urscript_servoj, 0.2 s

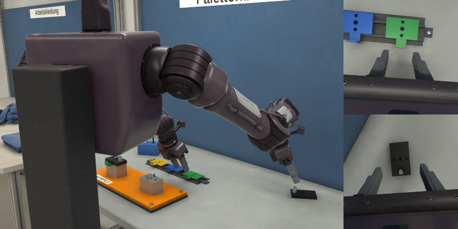R joints 46 29 -31 54 -73 -75 -26, 609 -384 78, 12 -44 -89, -97 -26 0, 70. L joints 54 27 -75 89 -55 -44 -72, 542 27 68, 42 -15 -89, -34 -94 0, 44. Torso joints 849. Base. Camera -682 -588 605, 86 46 -23, 46 -89 -3
servoj([0.8099, 0.5014, -0.5486, 0.9438, -1.2677, -1.3007, -0.4461]) # right
rq_move(93) # right
servoj([0.9376, 0.4690, -1.3142, 1.5525, -0.9674, -0.7766, -1.2633]) # left
rq_move(154) # left
set_torso([0.849])
set_base([0.000, 0.000, 0.0000])

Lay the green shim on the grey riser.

servoj([0.9298, 0.4449, -1.3594, 1.4668, -0.8485, -0.7391, -1.3572]) # left
